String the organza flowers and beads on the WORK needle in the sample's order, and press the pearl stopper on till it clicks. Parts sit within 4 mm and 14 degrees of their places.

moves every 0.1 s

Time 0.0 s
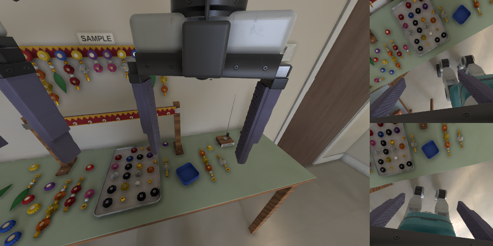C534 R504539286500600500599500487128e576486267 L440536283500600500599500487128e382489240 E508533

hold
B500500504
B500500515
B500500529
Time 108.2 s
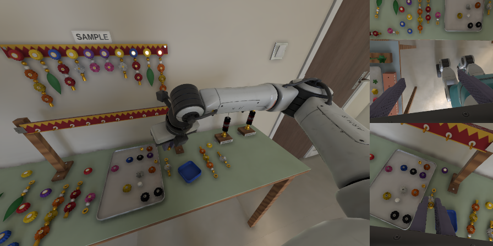C534 R485583338474587543586500551016e573530324 L419534241500600500590500544128e394489173 E474533

R539477529500508500500
R539477529500508500500
R539476529500507499500
R538477528500507499500e527493487
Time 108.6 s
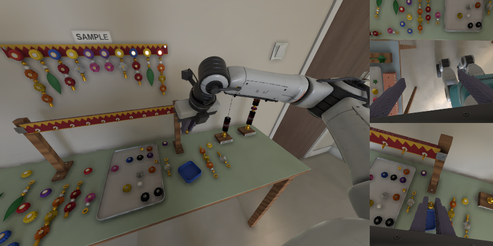C534 R502572351479587545591500541016e588528319 L419535241500600500590500544128e394489173 E474533

R538477529500508500500
R539477529500508500500
R539477528500507500500
R539477528501507499500
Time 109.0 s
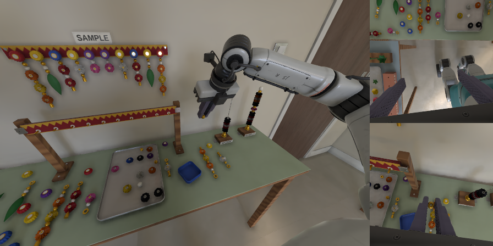C534 R519563363484587547595501531016e598528313 L419535241500600500590500544128e394489173 E474533

R538476529501508499500
R538477529500508500500
R539478529500507500500
R539478529501507499500
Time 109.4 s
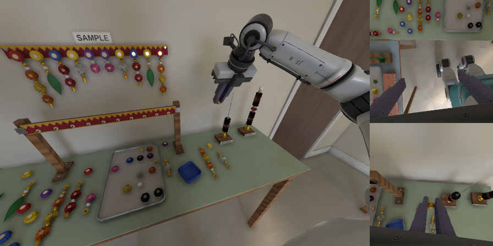C534 R537552376490587548598501520016e602527310 L419535241500600500590500544128e394489173 E474533

R538479531501507499500
R537482533501506500500
R536487535501505500500e498493500
R532491535501504499500
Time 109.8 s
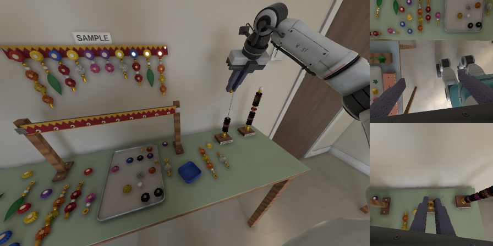C534 R553545391494587549599501512016e602525310 L419535241500600500590500544128e394489173 E474533

R523496528
R513500518
R506501509
hold
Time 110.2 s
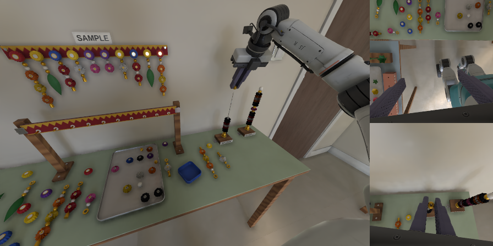C534 R558545398495587550599500511016e600524311 L419535241500600500590500544128e394489173 E474533

hold
hold
R500505500
R500511500
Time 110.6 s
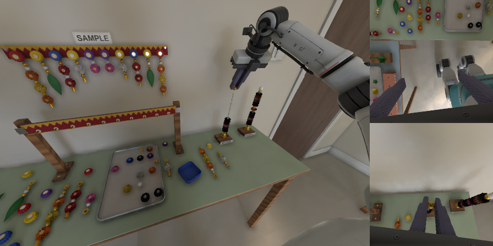C534 R558547398495586550599500511016e600524311 L419535241500600500590500544128e394489173 E474533

R500513500
R499513500
R499517500
R500522500
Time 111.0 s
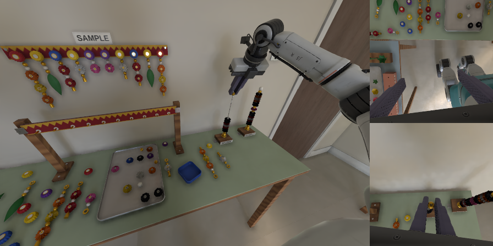C534 R558554398495586550599500511016e602527310 L419535241500600500590500544128e394489173 E474533

R500531500
R500540500
R500544500
R500544500
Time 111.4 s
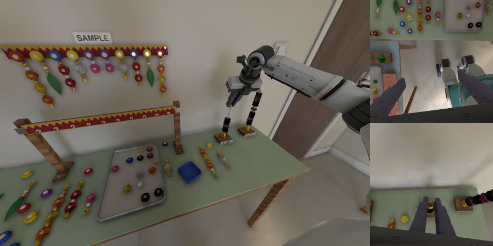C534 R558571398495586550599499511016e606533308 L419535241500600500590500544128e394489173 E474533

R500538500
R500531500
R500523500
R500517500500500501525
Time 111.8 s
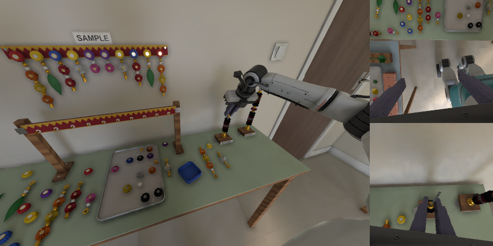C534 R558583398495586550599500511016e608537307 L419535241500600500590500544128e394489173 E474533

R500509500
hold
hold
hold
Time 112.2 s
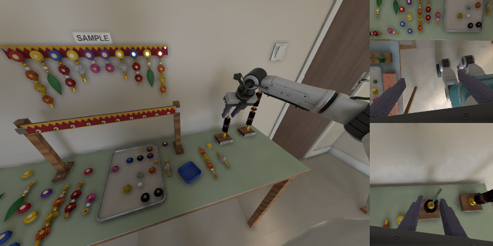C534 R558586398494586550599500511041e609538306 L419535241500600500590500544128e394489173 E474533

hold
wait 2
R501499491
R501499481
R500498467
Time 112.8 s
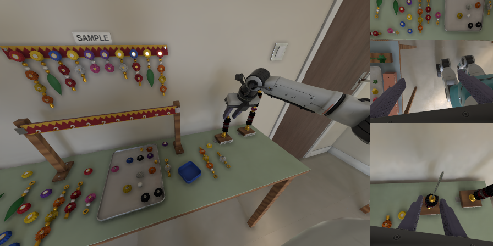C534 R558585394494586550599500511041e611538304 L419535241500600500590500544128e394489173 E474533

R494498457499499500500
R477500461499497500500
R459502471499495500500e494496506
R449503480499494499500
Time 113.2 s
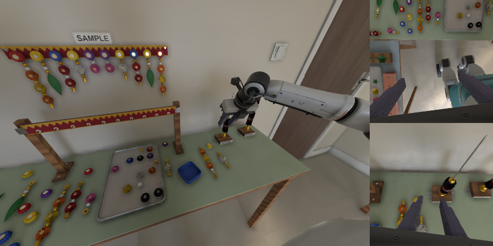C534 R549585378492586550599500515041e614538301 L419535241500600500590500544128e394489173 E474533

R447503485500493500500
R446505486500493500500
R446505486499493500500
R446505486499493500500
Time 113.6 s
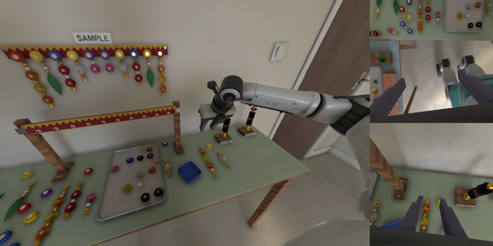C534 R522587370487587548597499526041e602536311 L419535241500600500590500544128e394489173 E474533

R447506487500494501500e468497521
R447508487500494501500e467495519
R447508486500493500500
R447508486500493500500
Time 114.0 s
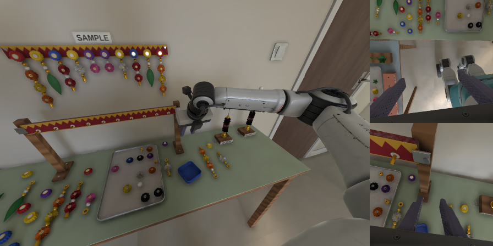C534 R498590364483587547593499535041e586535320 L419535241500600500590500544128e394489173 E474533

R448509487500493501500
R448510487500494501500
R448511487500494500500
R448512487500493500500
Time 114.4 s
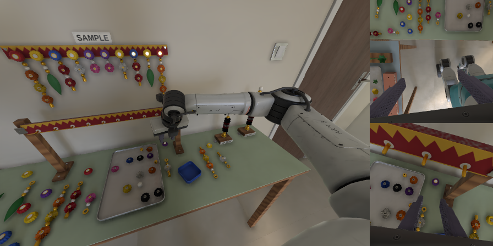C534 R475595358479587545590499544041e567536326 L419535241500600500590500544128e394489173 E474533

R448513487500493501500
R448514486500493501500
R449514486501494501500
R449515487501494501500
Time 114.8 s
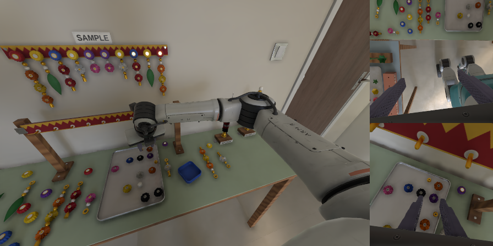C534 R452602352474587543585500553041e547539326 L419535241500600500590500544128e394489173 E474533

R449515487500493500500
R449516487500493500500
R450517487500494501500
R451517488500494501500
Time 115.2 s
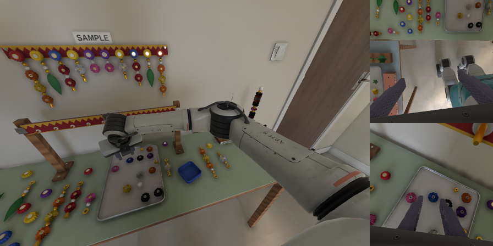C534 R429609346470587539579500561041e527544321 L419535241500600500590500544128e394489173 E474533

R454516488500494501500
R465512491501496501500
R478508495501497501500
R490503499
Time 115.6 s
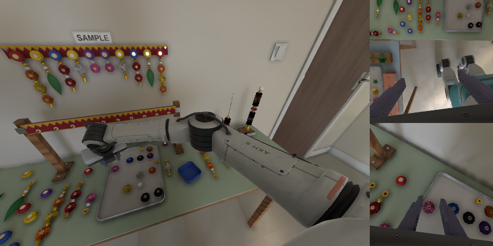C534 R416614343467587538576500565041e513547313 L419535241500600500590500544128e394489173 E474533

R497500500
R500500500500500500500
R500500500
hold
R500502500
R500512501
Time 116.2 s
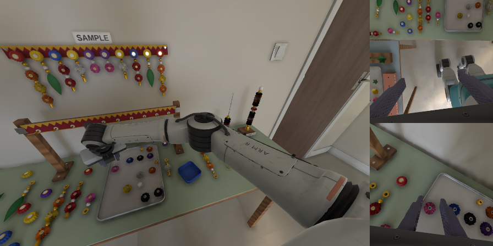C534 R415614342467587538576500565041e512548312 L419535241500600500590500544128e394489173 E474533

R499521501
R499519500
R500511500500500500497
R500505501
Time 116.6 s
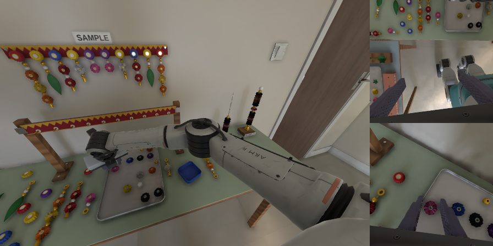C534 R415621343467587538576500565041e511551311 L419535241500600500590500544128e394489173 E474533

R500502500
hold
hold
R500500501500500500497
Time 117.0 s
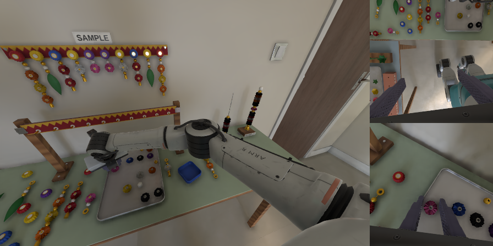C534 R415622343467587538576500565038e511552311 L419535241500600500590500544128e394489173 E474533

hold
R500500500500500500497
hold
R500500500500500500497
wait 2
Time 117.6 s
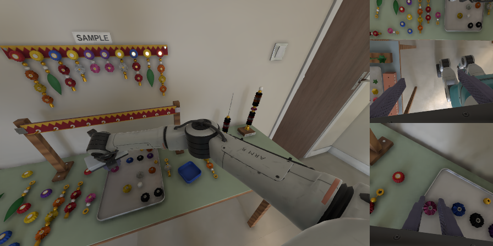C534 R415622343467587538576500565033e511552311 L419535241500600500590500544128e394489173 E474533

R500492500
R502482498
R509471490
R517465482
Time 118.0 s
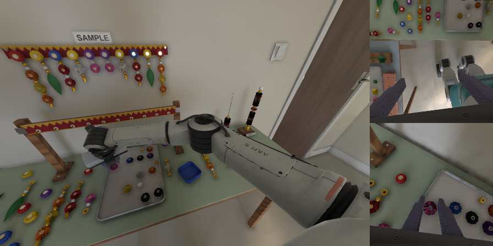C534 R417615341467587538576500565033e514547313 L419535241500600500590500544128e394489173 E474533

R527463479500501500500
R535466479500502500500
R541471483500503500500
R545475487499504499500
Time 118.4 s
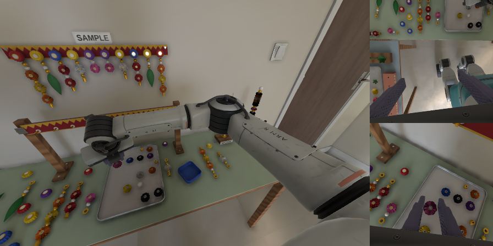C534 R431600332467586539577500564033e527538321 L419535241500600500590500544128e394489173 E474533

R548478492499505499500
R550481495499505499500
R551483497499506499500
R551482499500506499500
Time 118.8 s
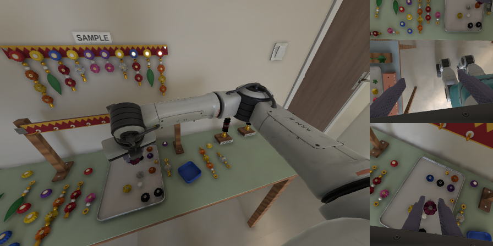C534 R450591330470586541581500559033e544533325 L419535241500600500590500544128e394489173 E474533

R552482501500506499500
R552482504499506499500
R551481506499506499500
R550481508499506499500
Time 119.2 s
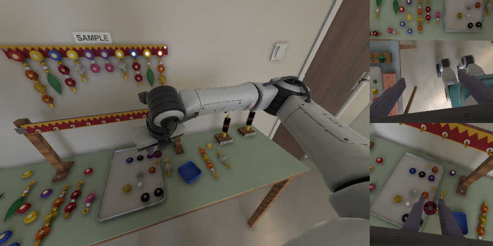C534 R473583331474586543586500551033e564529325 L419535241500600500590500544128e394489173 E474533

R549480510500507499500
R549480513500507499500
R548480516499506500500
R547480518499506500500
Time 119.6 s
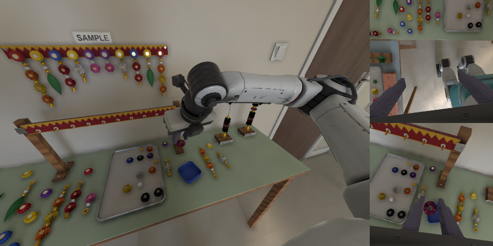C534 R497573337478586545591501542033e584527320 L419535241500600500590500544128e394489173 E474533

R546479520500507499500
R544478523500507499500
R542479526500507499500
R541479529500507499500
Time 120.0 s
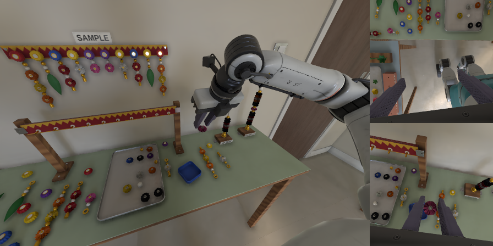C534 R516563347483587547595500533033e599528312 L419535241500600500590500544128e394489173 E474533

R539480531500507500500
R537479533501507500500
R535479536501506499500
R533480538500506499500
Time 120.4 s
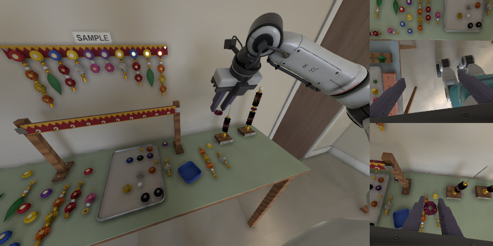C534 R533554362488587548597500524033e605529308 L419535241500600500590500544128e394489173 E474533

R531481539500506500500e500494499
R529481540501506500500
R528482542501506499500
R527486543501505499500
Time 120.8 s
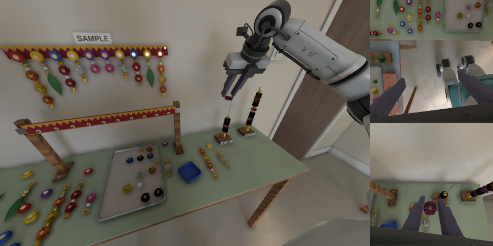C534 R547546380492587548599500515033e603527309 L419536241500600500590500544128e394490173 E474533

R526490544501504500500
R524494542501503500500
R518498533
R510500521
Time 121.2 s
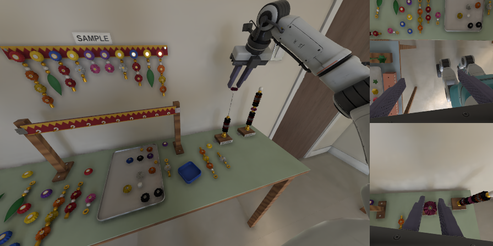C534 R557543397494587548599501511033e598524312 L419536241500600500590500544128e394490173 E474533

R504500510
hold
hold
R500500500501501500500
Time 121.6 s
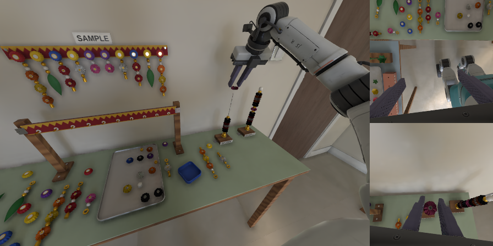C534 R558543400495587549599500511033e597524313 L419536241500600500590500544128e394489173 E474533

hold
hold
R500505500
R499510500
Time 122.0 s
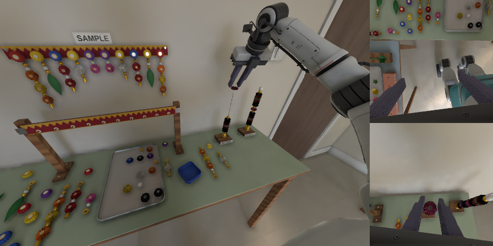C534 R558544400495587550600500510033e598525313 L419536241500600500590500544128e394489173 E474533

R500512500
R500513500
R500516500
R500520500
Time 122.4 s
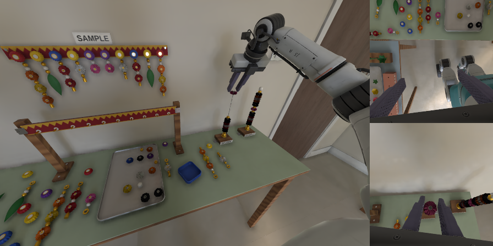C534 R558550400495587550600500510033e600528312 L419536241500600500590500544128e394489173 E474533

R500529500
R500537500
R500540500
R500539500
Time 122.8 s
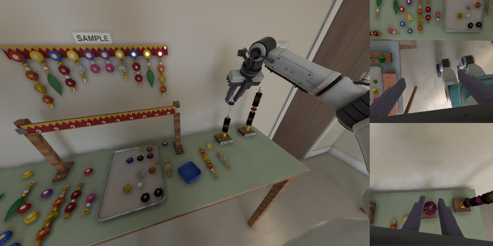C534 R558565400495587550600500510033e604533310 L419536241500600500590500544128e394489173 E474533

R500534500
R500528500
R499521500
R500515500500500500509
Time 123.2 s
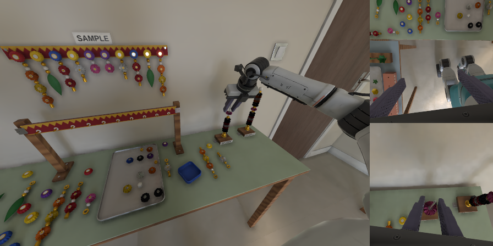C534 R558578400495587550600500510033e606537308 L419536241500600500590500544128e394489173 E474533

R500508500
hold
hold
hold
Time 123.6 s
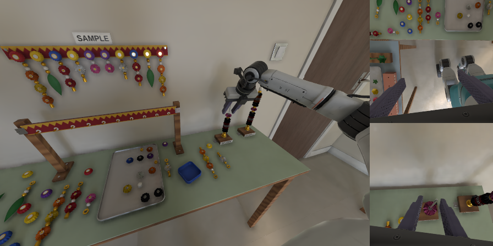C534 R558580400495587550600500510042e607538308 L419536241500600500590500544128e394489173 E474533

hold
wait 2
R501500492
R502499482500499500479
R501498469
